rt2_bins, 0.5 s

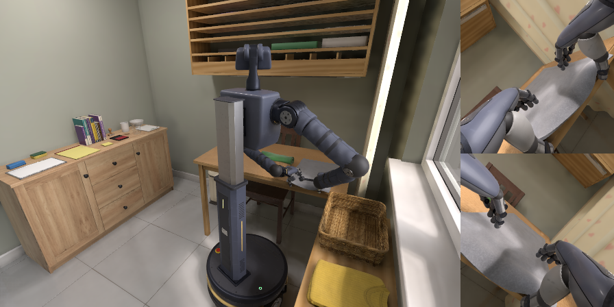R 397 -238 52, 46 16 -87, 81 33 49, 80, tips 15 -1 125, 21 94 126, 4 94 126, -13 95 121, -28 96 107. L 346 -93 50, 47 3 -88, -88 8 -46, 80, tips 15 1 125, 21 -94 126, 4 -95 126, -13 -95 122, -28 -95 107. Base. Camera -808 -811 788, 60 70 -39, 75 -66 -3

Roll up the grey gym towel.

0 133 130 144 123 144 128 42 128 128 128 128 128 128 128 128 128 128 128 128 128 128 128 133 130 145 123 145 128 42 128 128 128 128 128 128 128 128 128 128 128 128 128 128 128 128 128 128
